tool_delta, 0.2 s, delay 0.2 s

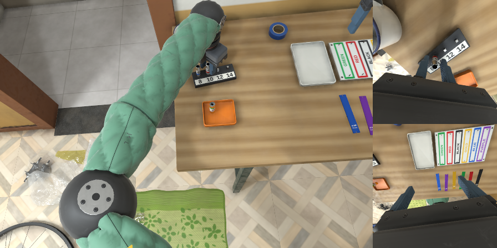R 409 528 472, 0 100 0, 98 0 17, 110. L 8 730 510, 0 100 1, 73 0 -68, 29. Camera 779, -8 92 39, 100 8 0

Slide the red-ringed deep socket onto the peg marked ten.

R500500500500500500500 L500500437500500500500
